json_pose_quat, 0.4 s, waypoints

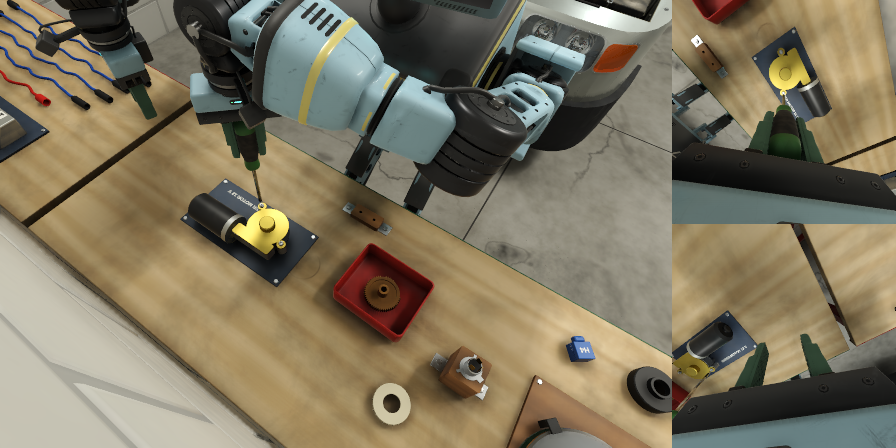R 470 -317 1024, 0 0 -100, -34 -94 0, 46. L 460 -65 1059, 1 -1 -100, 72 -69 1, 29. Base. Camera 725 272 1494, -45 -28 -85, -57 82 3
{"right": {"position": [0.470, -0.317, 1.024], "rotation": [0.000, 0.985, -0.172, 0.000], "gripper": 0.046}, "left": {"position": [0.460, -0.065, 1.059], "rotation": [0.005, 0.920, 0.393, 0.005], "gripper": 0.029}, "base": [0.000, 0.000, 0.000]}

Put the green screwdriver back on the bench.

{"right": {"position": [0.456, -0.256, 1.043], "rotation": [-0.072, 0.996, -0.023, 0.052], "gripper": 0.050}, "left": {"position": [0.459, -0.054, 1.092], "rotation": [0.037, 0.952, 0.302, -0.036], "gripper": 0.000}}
